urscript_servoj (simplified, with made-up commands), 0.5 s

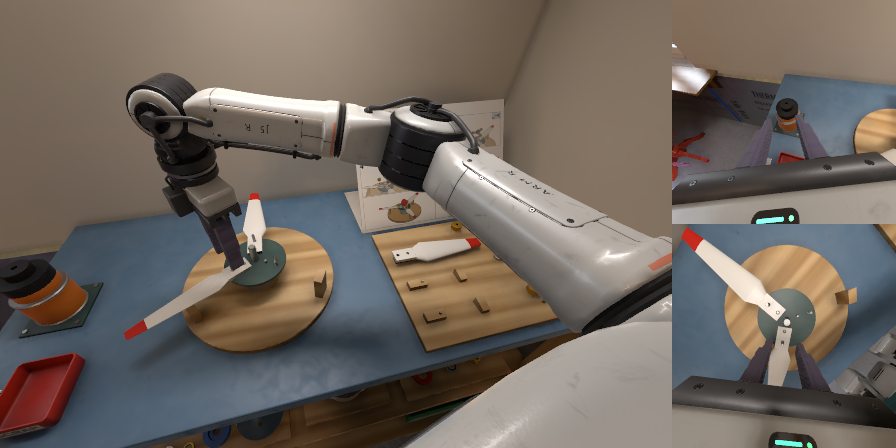R joints 90 8 -82 69 -93 98 133, 525 -20 126, 1 -1 -100, -96 -29 0, 43. L joints 96 69 -85 127 -126 77 68, 542 304 225, 74 9 -67, 12 -99 0, 43. Torso joints 377. Base. Head -28 42. Camera 144 -39 492, 66 -35 -67, -47 -88 0
right: servoj([1.5794, 0.1461, -1.4339, 1.2045, -1.6220, 1.7079, 2.3274])
right: rq_move(169)
left: servoj([1.6778, 1.2012, -1.4790, 2.2116, -2.1926, 1.3510, 1.1826])
left: rq_move(169)
set_torso([0.377])
set_base([0.000, 0.000, 0.0000])
set_head([-0.4891, 0.7318])

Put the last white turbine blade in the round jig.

right: servoj([1.6292, 0.2959, -1.4496, 1.4262, -1.6373, 1.7682, 2.0527])
right: rq_move(163)
left: servoj([1.6780, 1.2004, -1.4790, 2.2118, -2.1926, 1.3520, 1.1831])
